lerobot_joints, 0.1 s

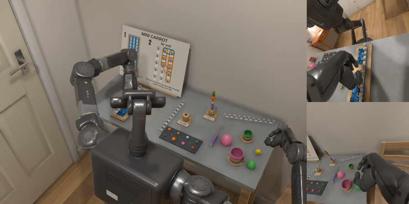R joints 86 102 -55 120 116 -51 44, 425 -334 221, 13 69 -71, 98 -18 1, 0, tips 18 36 106, 19 58 107, 6 43 75, -10 40 66, -22 39 60. L joints -56 130 50 66 136 -103 -138, 484 398 51, 4 3 -100, 83 56 5, 3, tips 17 -34 106, 18 -60 107, 7 -43 69, -10 -41 62, -21 -39 57. Torso joints 167. Base. Camera -407 -428 1132, 58 44 -69, 55 -83 -5
{"right_j1.pos": 86.0, "right_j2.pos": 101.9, "right_j3.pos": -55.1, "right_j4.pos": 120.1, "right_j5.pos": 115.9, "right_j6.pos": -51.4, "right_j7.pos": 43.9, "right_grip.pos": 0, "right_thumb_x.pos": 17.7, "right_thumb_y.pos": 36.0, "right_thumb_z.pos": 106.2, "right_index_x.pos": 18.6, "right_index_y.pos": 57.9, "right_index_z.pos": 107.4, "right_middle_x.pos": 6.2, "right_middle_y.pos": 43.2, "right_middle_z.pos": 74.5, "right_ring_x.pos": -9.9, "right_ring_y.pos": 40.2, "right_ring_z.pos": 66.5, "right_little_x.pos": -21.6, "right_little_y.pos": 38.9, "right_little_z.pos": 60.0, "left_j1.pos": -56.0, "left_j2.pos": 130.4, "left_j3.pos": 49.9, "left_j4.pos": 66.0, "left_j5.pos": 135.5, "left_j6.pos": -102.6, "left_j7.pos": -137.6, "left_grip.pos": 3, "left_thumb_x.pos": 17.4, "left_thumb_y.pos": -33.9, "left_thumb_z.pos": 105.8, "left_index_x.pos": 18.2, "left_index_y.pos": -60.1, "left_index_z.pos": 107.1, "left_middle_x.pos": 6.6, "left_middle_y.pos": -43.4, "left_middle_z.pos": 69.5, "left_ring_x.pos": -9.6, "left_ring_y.pos": -40.7, "left_ring_z.pos": 61.8, "left_little_x.pos": -21.1, "left_little_y.pos": -39.2, "left_little_z.pos": 57.3, "t1.pos": 167.4, "forward.pos": 0.0, "left.pos": 0.0, "turn_left.pos": 0.0}

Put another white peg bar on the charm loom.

{"right_j1.pos": 86.0, "right_j2.pos": 101.9, "right_j3.pos": -55.2, "right_j4.pos": 120.1, "right_j5.pos": 115.8, "right_j6.pos": -51.4, "right_j7.pos": 43.9, "right_grip.pos": 0, "right_thumb_x.pos": 17.6, "right_thumb_y.pos": 36.0, "right_thumb_z.pos": 106.2, "right_index_x.pos": 18.5, "right_index_y.pos": 58.1, "right_index_z.pos": 107.5, "right_middle_x.pos": 6.0, "right_middle_y.pos": 43.7, "right_middle_z.pos": 74.3, "right_ring_x.pos": -10.0, "right_ring_y.pos": 40.1, "right_ring_z.pos": 66.4, "right_little_x.pos": -21.6, "right_little_y.pos": 39.0, "right_little_z.pos": 60.0, "left_j1.pos": -54.7, "left_j2.pos": 130.0, "left_j3.pos": 50.2, "left_j4.pos": 67.1, "left_j5.pos": 138.1, "left_j6.pos": -101.1, "left_j7.pos": -130.9, "left_grip.pos": 7, "left_thumb_x.pos": 17.5, "left_thumb_y.pos": -30.8, "left_thumb_z.pos": 106.3, "left_index_x.pos": 17.5, "left_index_y.pos": -62.2, "left_index_z.pos": 107.1, "left_middle_x.pos": 6.6, "left_middle_y.pos": -42.4, "left_middle_z.pos": 73.5, "left_ring_x.pos": -9.7, "left_ring_y.pos": -40.7, "left_ring_z.pos": 63.8, "left_little_x.pos": -20.9, "left_little_y.pos": -39.5, "left_little_z.pos": 58.6, "t1.pos": 167.6, "forward.pos": -0.1, "left.pos": 0.0, "turn_left.pos": 0.0}
